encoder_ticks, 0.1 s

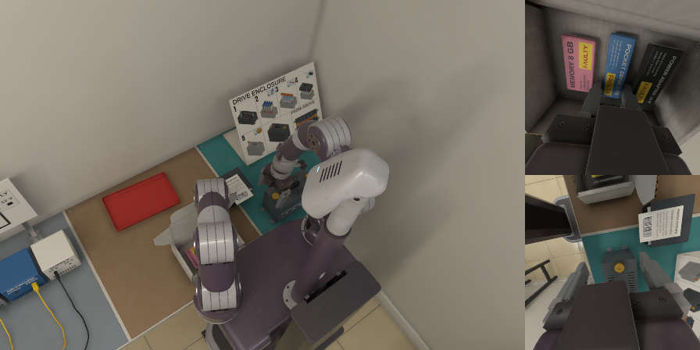R joints 7 -13 58 113 24 25 -120, 294 -179 1007, 0 17 -98, 100 1 1, 94. L joints -28 23 75 83 14 0 14, 277 73 819, 0 0 -100, -1 -100 0, 38. Torso joints 800. Base. Camera -216 364 2284, 39 -37 -84, -59 -81 9
2128,1899,2710,3333,2322,2331,687,94,1727,2308,2901,2989,2205,2045,2203,38,800,0,0,2048

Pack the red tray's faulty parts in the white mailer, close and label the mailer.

2128,1898,2710,3333,2322,2331,688,94,1725,2311,2902,2986,2206,2044,2204,48,800,0,0,2048
